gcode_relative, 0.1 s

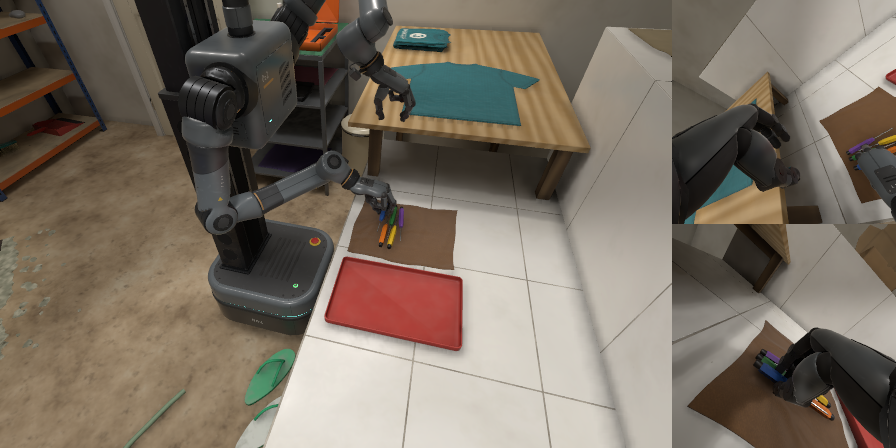R 438 -14 30, 34 -1 -94, 94 1 34, 10, tips 16 32 124, 25 60 125, 6 59 124, -14 42 56. L 428 76 300, 0 9 -100, -98 -20 -2, 42, tips 17 -18 124, 26 -76 125, 6 -76 124, -13 -40 67. Base. Camera 539 -857 770, -21 69 -69, 96 27 -2

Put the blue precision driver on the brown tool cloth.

T1 G91 G1 X0.9 Y0.0 Z-3.8 A0.0 B0.0 C0.0 S0.5
T2 G91 G1 X0.0 Y0.0 Z0.0 A0.0 B0.0 C0.0 S41.8
